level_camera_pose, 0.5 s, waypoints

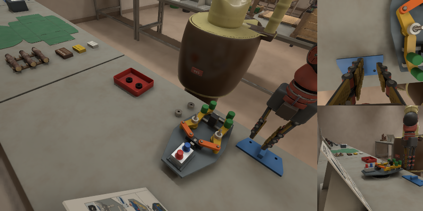R 354 408 301, 0 100 0, -69 0 73, 30. Base. Camera 504, 6 70 71, 100 -8 0
R589602325500600500431500573030 B500500500

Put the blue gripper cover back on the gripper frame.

R599610324500600500428500569030
